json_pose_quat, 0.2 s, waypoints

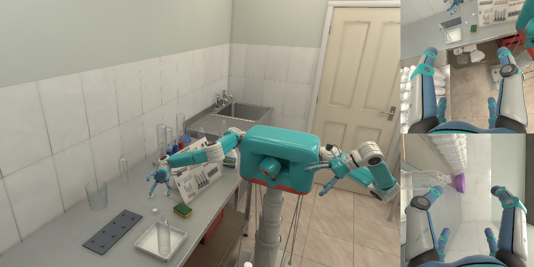R 596 -448 280, 92 39 -7, 33 -67 67, 110, tips 0 -62 123, 61 0 124, 0 62 123, -61 0 123. L 456 228 448, 7 -74 -67, -86 -39 34, 126, tips 0 73 123, 73 0 123, 0 -73 123, -73 0 123. Base. Camera 1529 240 1041, -82 -41 -39, -45 89 1
{"right": {"position": [0.596, -0.448, 0.280], "rotation": [0.113, 0.616, 0.393, 0.674], "gripper": 0.110, "thumb": [0.000, -0.062, 0.123], "index": [0.061, 0.000, 0.124], "middle": [0.000, 0.062, 0.123], "ring": [-0.061, 0.000, 0.123]}, "left": {"position": [0.456, 0.228, 0.448], "rotation": [0.338, 0.802, -0.437, 0.230], "gripper": 0.126, "thumb": [0.000, 0.073, 0.123], "index": [0.073, 0.000, 0.123], "middle": [0.000, -0.073, 0.123], "ring": [-0.073, 0.000, 0.123]}, "base": [0.000, 0.000, 0.000]}

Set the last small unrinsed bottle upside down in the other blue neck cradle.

{"right": {"position": [0.618, -0.429, 0.231], "rotation": [0.095, 0.591, 0.418, 0.683], "middle": [0.000, 0.062, 0.124], "ring": [-0.062, 0.000, 0.123]}}
